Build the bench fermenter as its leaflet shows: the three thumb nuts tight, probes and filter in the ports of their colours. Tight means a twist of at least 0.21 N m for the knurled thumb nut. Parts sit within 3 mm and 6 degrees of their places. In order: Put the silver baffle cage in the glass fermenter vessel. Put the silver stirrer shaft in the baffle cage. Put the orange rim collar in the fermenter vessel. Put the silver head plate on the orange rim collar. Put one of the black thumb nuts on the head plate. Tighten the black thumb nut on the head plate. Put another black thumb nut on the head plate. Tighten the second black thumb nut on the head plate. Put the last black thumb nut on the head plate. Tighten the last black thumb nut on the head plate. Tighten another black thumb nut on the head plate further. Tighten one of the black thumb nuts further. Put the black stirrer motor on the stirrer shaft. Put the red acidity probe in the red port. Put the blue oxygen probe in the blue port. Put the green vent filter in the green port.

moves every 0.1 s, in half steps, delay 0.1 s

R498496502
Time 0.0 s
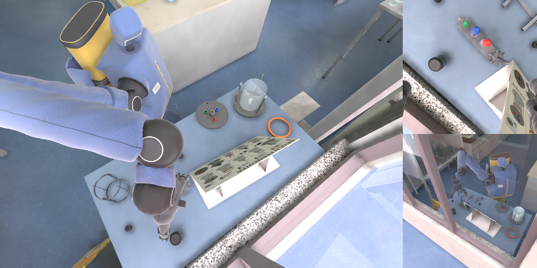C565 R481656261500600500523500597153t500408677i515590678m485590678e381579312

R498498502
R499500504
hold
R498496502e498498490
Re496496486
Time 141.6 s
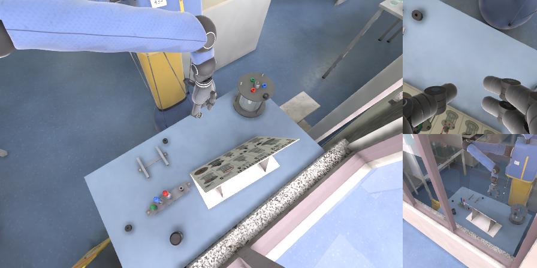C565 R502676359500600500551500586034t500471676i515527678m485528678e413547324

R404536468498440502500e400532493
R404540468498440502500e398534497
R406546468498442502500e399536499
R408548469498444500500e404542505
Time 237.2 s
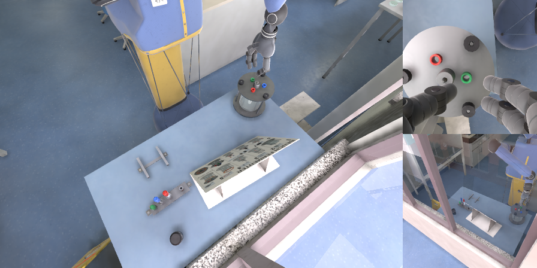C565 R569670415500600500451500587034t500471677i515527678m485527678e490526366

R479500495500402500500e489468518
R481500495500402500500e491470518
R481500493500402500500e491470518
R481502493500402500500e491472518
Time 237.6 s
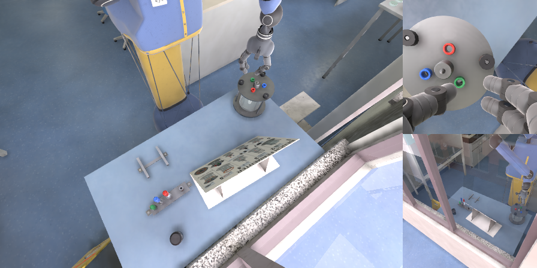C565 R564670413500600500403500523034t500471677i515527678m485527678e487517371

R481502493500402500500e491474518
R479504495500402500500e493474519
R479506495502402500500e495474521
R481508495502402500500e497478521
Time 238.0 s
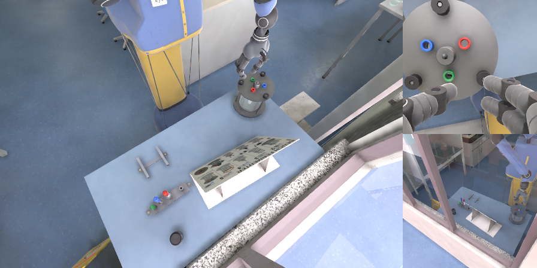C565 R560671412500600500408499460034t500471677i515527678m485527678e486512375

R481508495500402498500e499480520
R481512497500404498500e503486520
R481516495500408500500e505488519
R485524496500426500500e510510500
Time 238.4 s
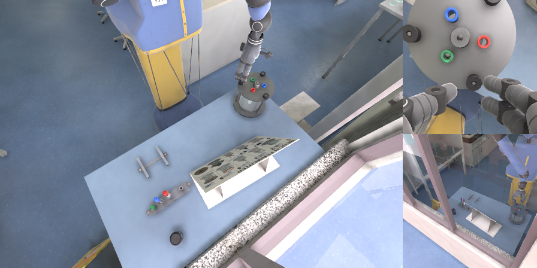C565 R555674410500600500467500406034t500471677i515527678m485527678e486506382

R490534500500452500500e512534470
R496538501500476500500e511554450
R498534500500492500500e509550456
R500522502
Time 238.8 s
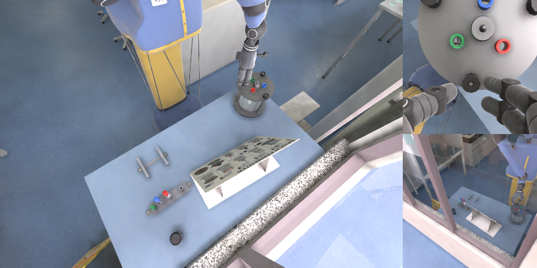C565 R553680409500600500497500400034t500471677i515527678m485527678e487512376

hold
R501500506
hold
Rt500501500i500499500
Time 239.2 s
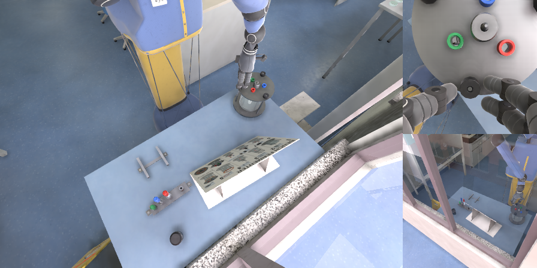C565 R553684409500600500498500400034t500471677i515527678m485527678e489516374

Rt500505500i500494500m500496501
Rt500505500
Rt500505500i500494500m500495500
R501498504500502500500t500505500i500494500m500494500
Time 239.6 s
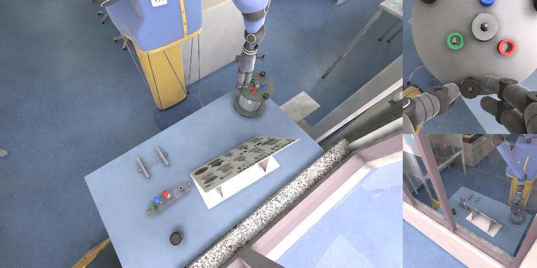C565 R553684409500600500497500400027t500475677i515523678m485525678e489516374

Rt500501500i500494500m500494500
Rt500499500i500499500m500495500
Rm500494499
R501500504500502500500i500500499m500494500
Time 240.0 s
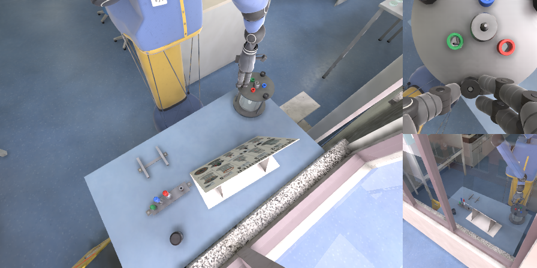C565 R553684409500600500497500400021t500476677i515520679m485518678e489516374

Rm500495500
Rm500495500
R501498504500502500500m500495500
Rm500495500
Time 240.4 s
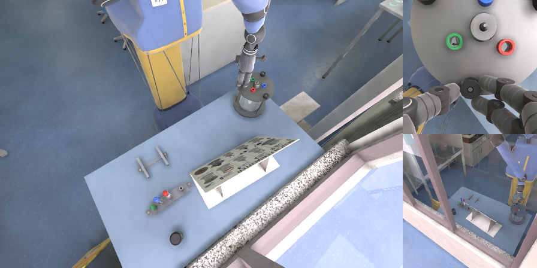C565 R553684409500600500495500400018t500476677i515521678m485511678e489516373

R500498502500504500500t500506498i500495498m500497498
R501498504500506500500t500512496i500491497m500493496
R501498504500520500500t500513495i500490497m500493496
R501498504498538500500t500514494i500488496m500492496
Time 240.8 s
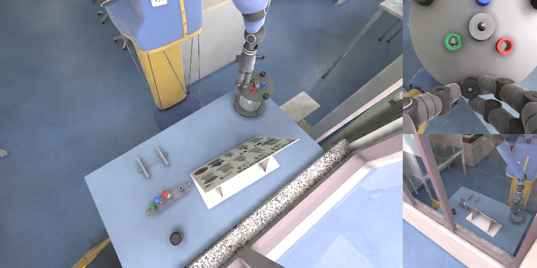C565 R553684409500600500493500400014t500478676i515520678m485508677e488517373

R503498504498562502500t500516494i500486495m500491496
R505496505500584502500t500518493i500485495m500490496e496524474
R505496505500596500500t500521491i500482493m500488495
R505496503498598500500t500523489i500479491m500486493
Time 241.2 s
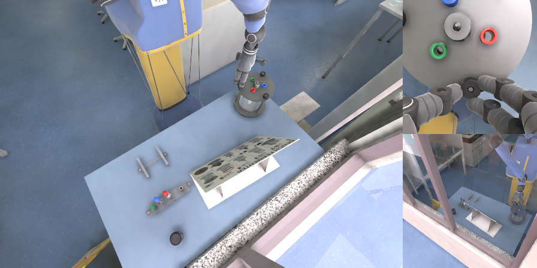C565 R554684410499600500451500413012t500479676i515520678m485507676e488520369

R507496503500598500500e495532470
R507496503500598500500t500524489m500487494
R506496501498600500500
R506496499498600500500e496532472
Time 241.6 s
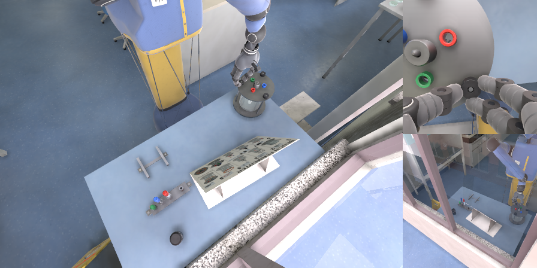C565 R555684410500600500403500477010t500480676i515519678m485505676e487529361

R506496499500600500500
R504496497500598500500e494530475
R504496497500598500500
R504496497498600500500
